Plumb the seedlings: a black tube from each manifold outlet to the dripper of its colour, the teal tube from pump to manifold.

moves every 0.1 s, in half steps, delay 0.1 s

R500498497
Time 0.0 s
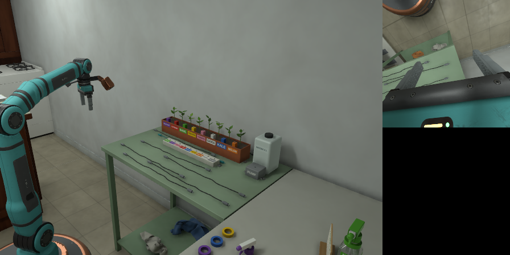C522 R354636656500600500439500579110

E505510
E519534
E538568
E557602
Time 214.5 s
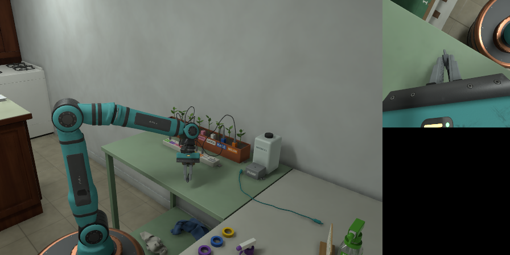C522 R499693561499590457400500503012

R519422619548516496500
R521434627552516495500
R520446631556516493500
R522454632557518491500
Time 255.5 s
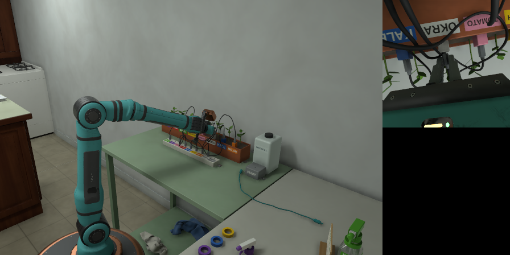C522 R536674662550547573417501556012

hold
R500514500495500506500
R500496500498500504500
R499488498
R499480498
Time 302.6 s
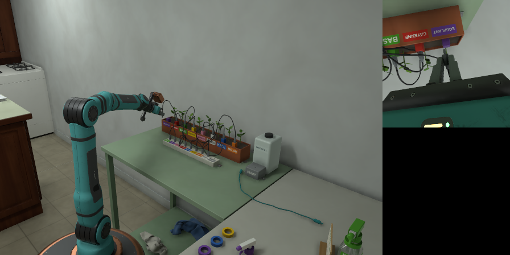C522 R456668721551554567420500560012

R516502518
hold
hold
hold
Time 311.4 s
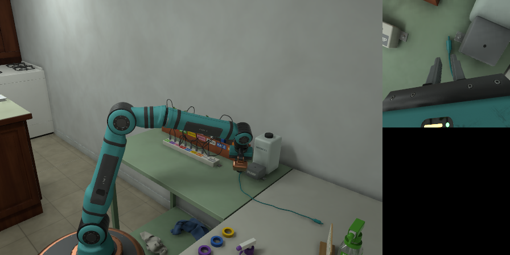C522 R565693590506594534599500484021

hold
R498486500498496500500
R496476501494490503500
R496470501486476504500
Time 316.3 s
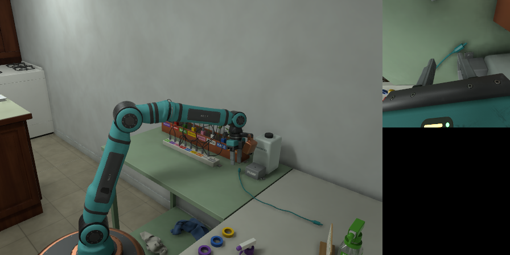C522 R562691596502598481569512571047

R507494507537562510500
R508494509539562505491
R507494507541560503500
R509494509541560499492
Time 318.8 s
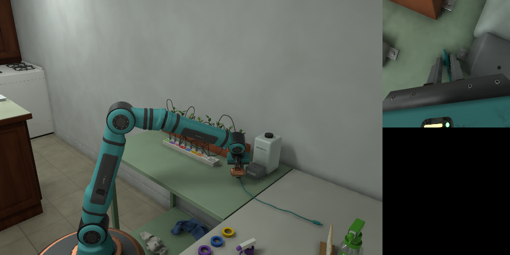C522 R568704600519589543598488482019

hold
R498498500500502500481
hold
hold
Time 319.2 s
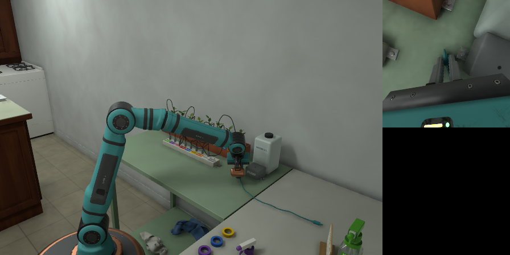C522 R568704600519589542597488481012

R498496500
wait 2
R494482501498496498500
R488468502496492501500
R479454506486482503500
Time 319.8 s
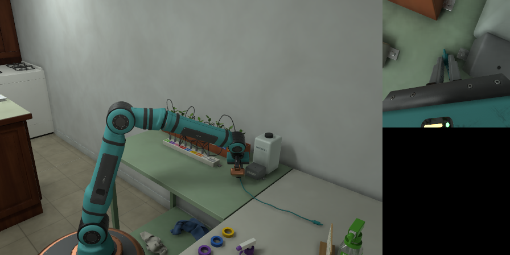C522 R568702600519589542598488482011

R467450510476472504500
R458448514464460503500
R449448517456452502500
R446452517452448499500
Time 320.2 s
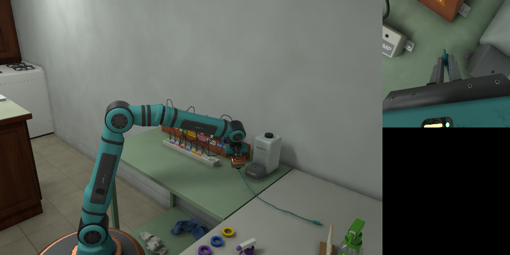C522 R562694602510595530599488503011

R447456518452446495500
R446460518455446491500
R448464517456446486500
R450466516456446482500
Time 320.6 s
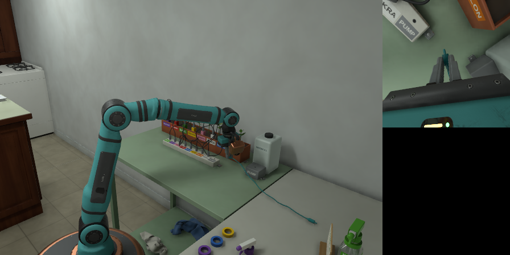C522 R553686605508600504592491539011

R450468516458446478500
R449468516460446474500
R450470518464446471500
R450472517468446467500
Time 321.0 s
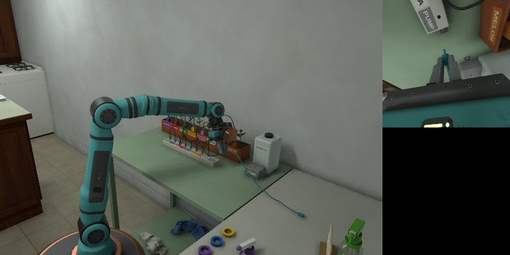C522 R544681608525595483572494569012

R450474517471446464500
R448474518475444461500
R446476520477444460500
R447484523480444458500
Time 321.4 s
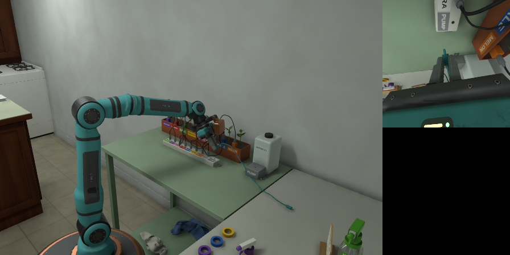C522 R535677611552583479542496591012

R448494526486446456500
R458514528490446455500
R471534529495446456500
R491550523497452462500
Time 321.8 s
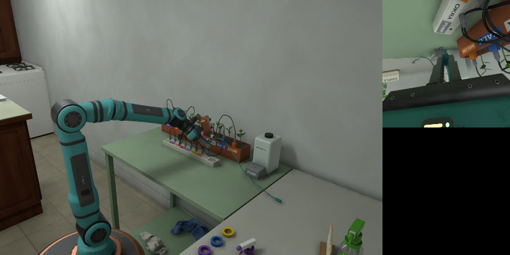C522 R527677616578563495508498600012

R505552516499458468500
R512548508501470478500
R514540505501480486500
R510526503
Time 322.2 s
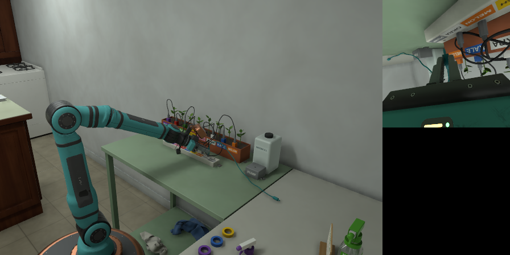C522 R527686619587547514484500599012

hold
hold
hold
hold
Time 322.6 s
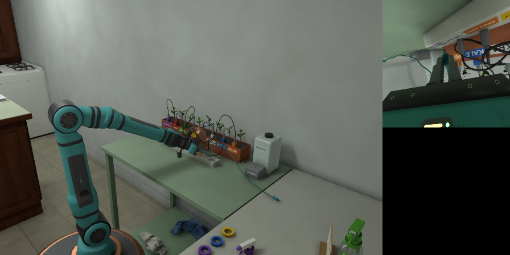C522 R528689620587546517481500598012

hold
hold
R500498498
R501498496500500498500
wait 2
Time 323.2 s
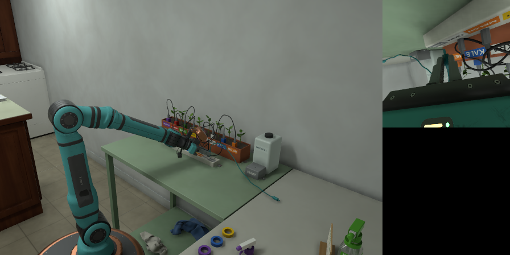C522 R529689620587546517481500598012

hold
R512504502500500498500
R526512505501500496500
R535514509
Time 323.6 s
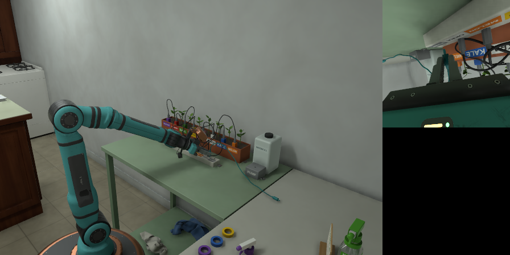C522 R530689620588545517481500598012

R533508508
R524502505
R512500500
R504504499
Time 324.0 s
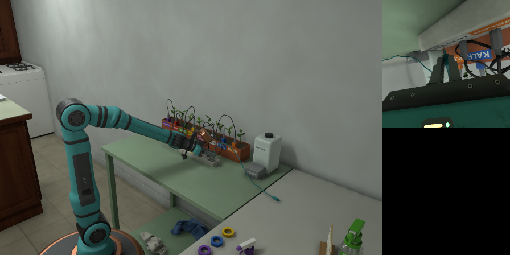C522 R536691621588544517481500598012

R500506500
R498512500
R498514500
R498518500
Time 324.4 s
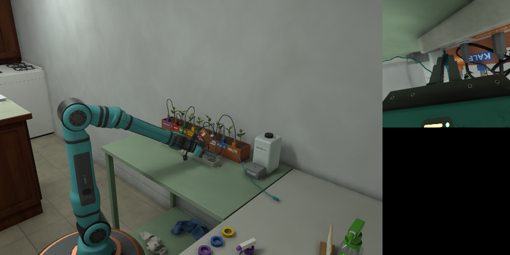C522 R536693621589543517481500598012

R500524500499500504500
R502526500
R502530500
R502526500499498506500
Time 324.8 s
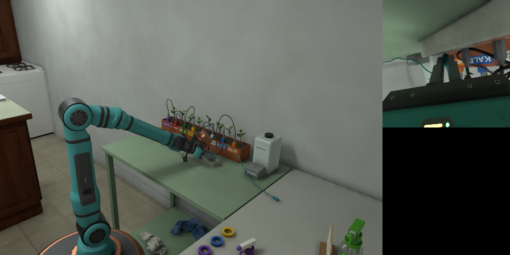C522 R536695621589543516482500598011

hold
hold
hold
R500506500499500504500
R498496500500500502500
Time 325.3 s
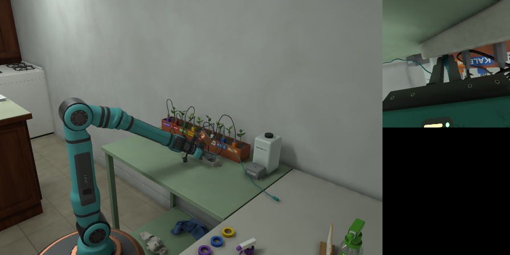C522 R536695621589543517481500598011

R498494498
hold
hold
R498494500500500500512
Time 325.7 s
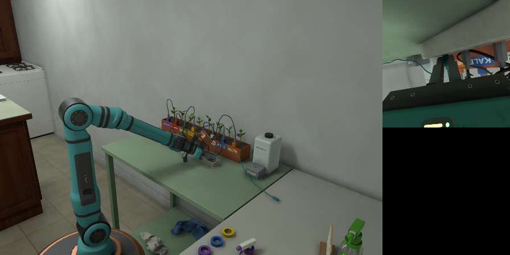C522 R536695621588544517481500598011

hold
R492492498
R484490497
R469480492
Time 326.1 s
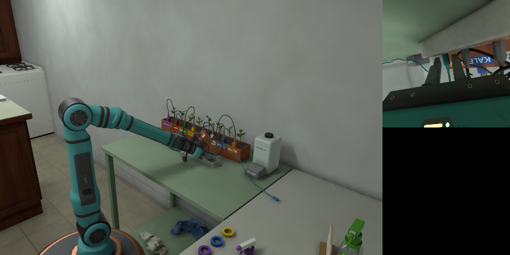C522 R536695621588544517481500598023

R455470489
R433458487
R423454485
R441464489
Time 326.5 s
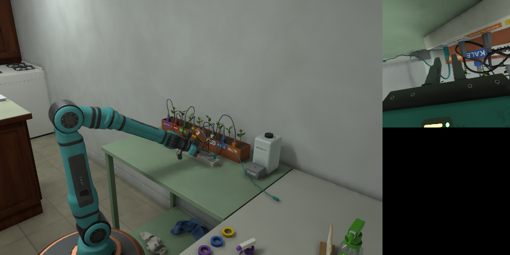C522 R527689619588544517481500598023

R471482492
R494498501500500500500
hold
hold
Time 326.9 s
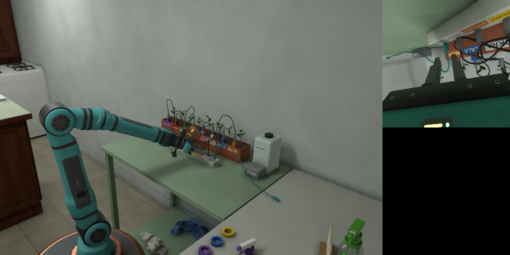C522 R521686618588544517481500598023

R498496498
R498494498
R500478498
R501456496
R506428491500496502500
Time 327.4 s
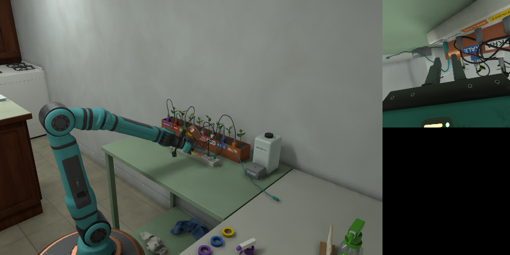C522 R521685618588544517481500598023

R511410486499492506500
R516418481498488510500
R519436479497486512500
R519452480497484512500
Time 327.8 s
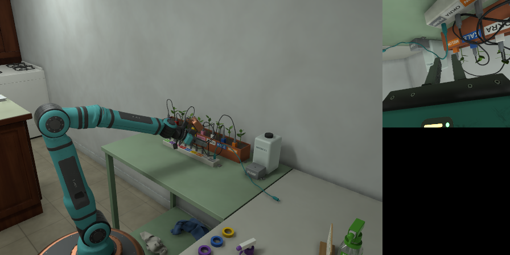C522 R523672616586547520477500597023

R518456480497482512500
R518456480497482512500
R520458475494482513500
R527460471492480516500
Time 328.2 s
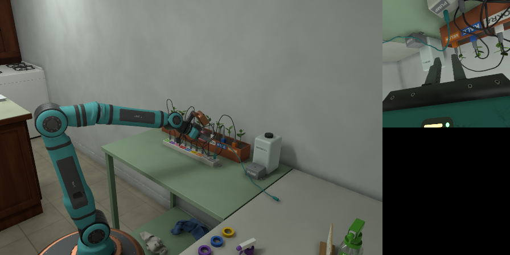C522 R527663612580554528467500594023

R530460466491476518500
R534460464492474518500
R543458454487466523500
R557454441484458528500
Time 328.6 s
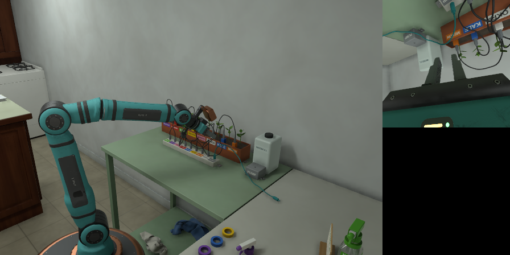C522 R532657607569563535455500589023

R568458431478450531500
R571464427474448531500
R570474425469448529500
R569478425467448526500
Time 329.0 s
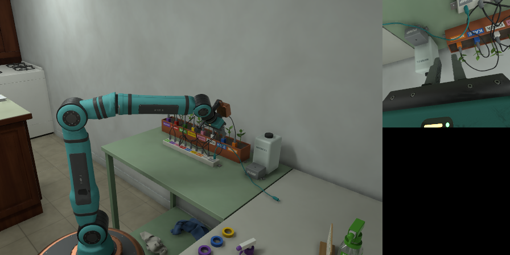C522 R544649596545579543431500572023

R571484423463446525500
R571488424462446523500
R571492425458446519500
R570494426456446516500
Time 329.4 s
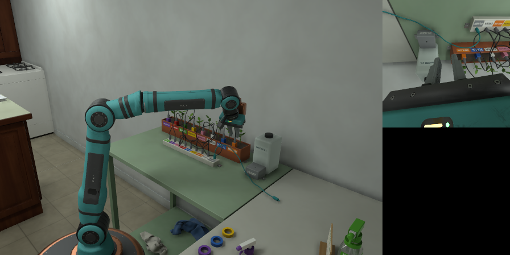C522 R557646582518592535411500545023

R569498426455446512500
R571502424455448510503
R572508423454448504500
R573512422454446500500
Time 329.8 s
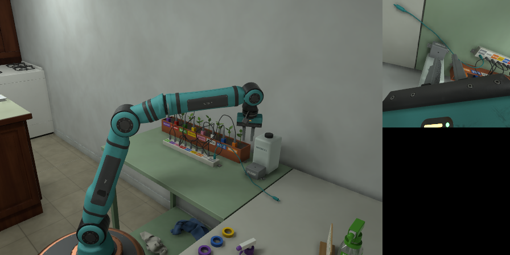C522 R570646568502599513401500513026

R575518422454446496500
R575526423456448492500
R575540423457448488500
R571552425458448485500
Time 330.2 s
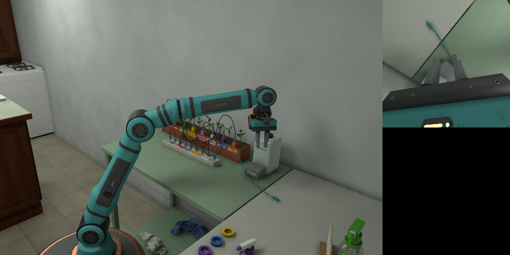C522 R584649554503599486402500479026

R566572432460450482500
R558590441462452481500
R544600455469460481500
R529600470477470484500
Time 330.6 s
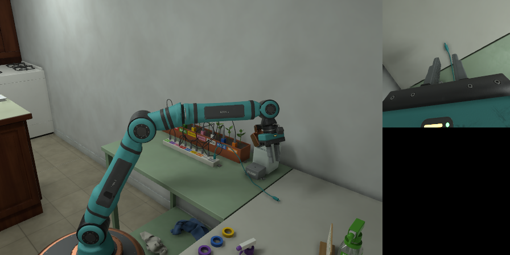C522 R597662541519592467413500450026

R514584486486482488500
R505564496
R499534502
hold
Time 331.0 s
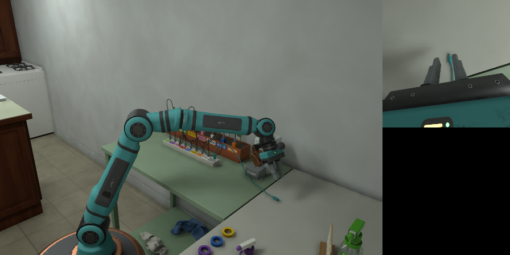C522 R601678537530587461421500438026

R496502502
R497498500
hold
hold
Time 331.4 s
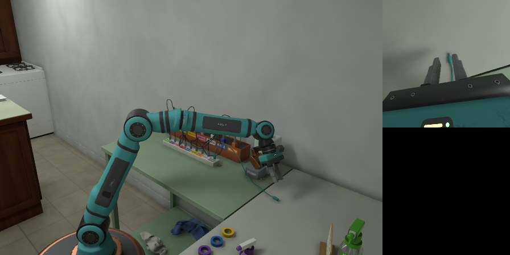C522 R601680537531587461421500438026

hold
hold
R496496502
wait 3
R497518500
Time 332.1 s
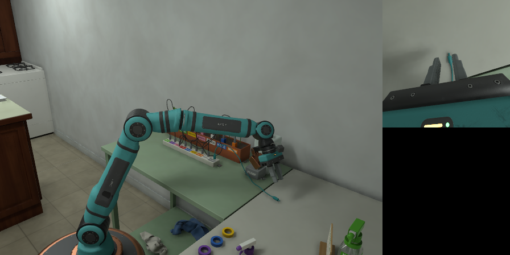C522 R601680537531587461421500438026

R496542499
R497574498500502500500
R495590496
R497586498
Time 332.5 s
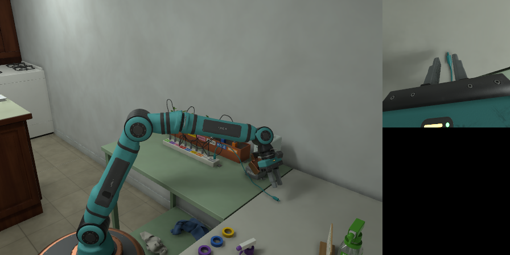C522 R600689537531587461421500439026

R496568499
R496546502
R496530502
R497516500
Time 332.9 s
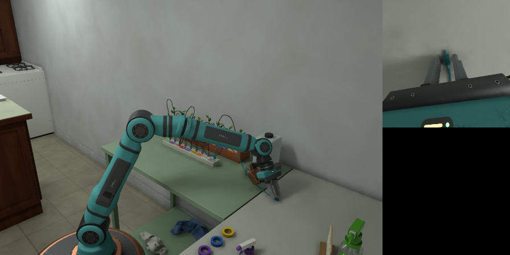C522 R600702537530587460421500439026

R498506499
hold
hold
R497496500500500500473
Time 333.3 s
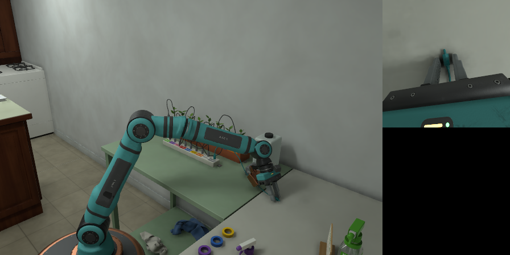C522 R600704537530587460421500439026

hold
hold
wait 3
R496482505502502501500
R494468508505504504500
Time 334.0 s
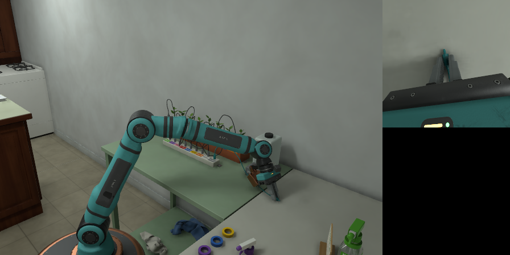C522 R600704537530587460421500439012

R491452518517510511500
R486446529528516519500
R482448541543522526500
R477450552549526531500
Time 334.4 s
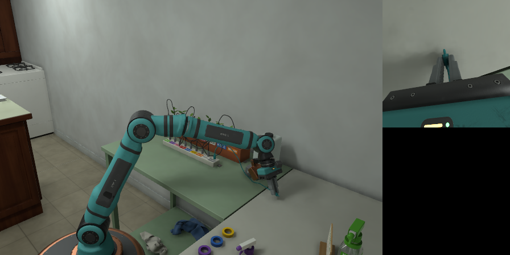C522 R599697539523591467418500443012

R475458558556530531500
R473462558559530530500
R472466558562530528500
R474470558564530524500
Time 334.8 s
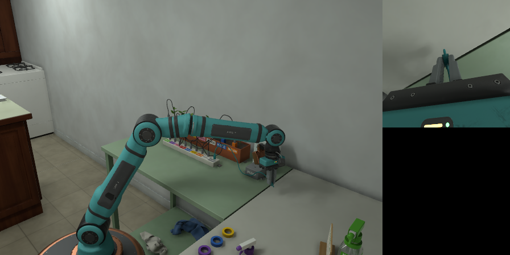C522 R595690549502600496409500459012

R474472559565530522500
R475476559564530518500
R476476560564530515500
R477478562567530512500
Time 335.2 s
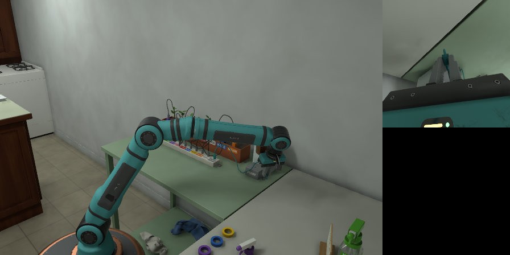C522 R591685560492593535403500476012

R477480567568530507500
R478484569566530506500
R481492572560528502500
R484500567550524501500
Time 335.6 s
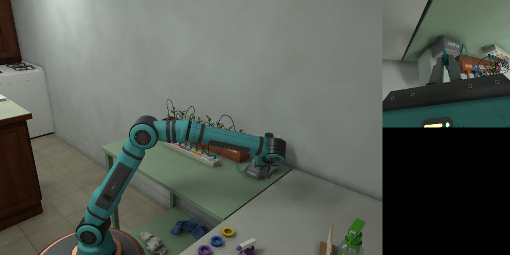C522 R587682571496571571400500495012

R489506556536516498500
R495510542520510499500
R497506526510504499500
hold
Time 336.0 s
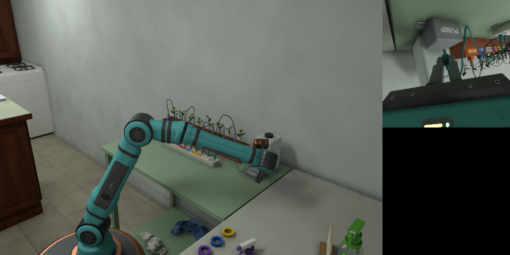C522 R586683582505551586400500506012

hold
hold
hold
R497504514502500500500
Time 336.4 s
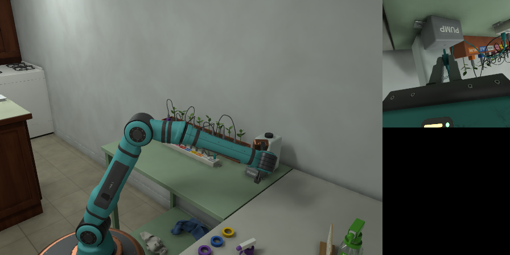C522 R586684583506550587400500507012

R498512526504500500500
R498514536
R498508534
R498500524
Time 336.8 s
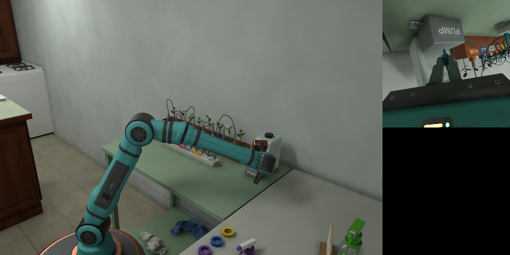C522 R586686588506548587400500507012

R497498514
R498502504
R498506502
R498510500
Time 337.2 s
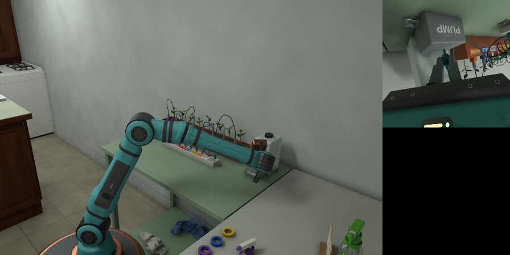C522 R586687590506548587400500507012

R496510500
hold
hold
hold
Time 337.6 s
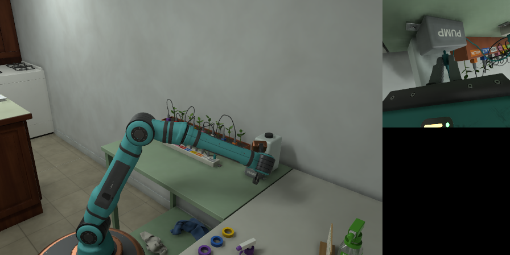C522 R586688590506548588400500507012

R496512502
R496522504496500500500
R496528504
R496530506494500502500
hold
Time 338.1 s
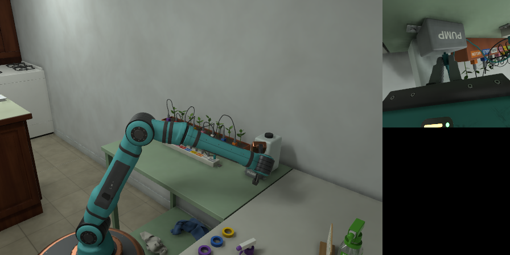C522 R586689590507547588400501508012

R498526506
hold
hold
R496506502496498500500
R496496500498498500500
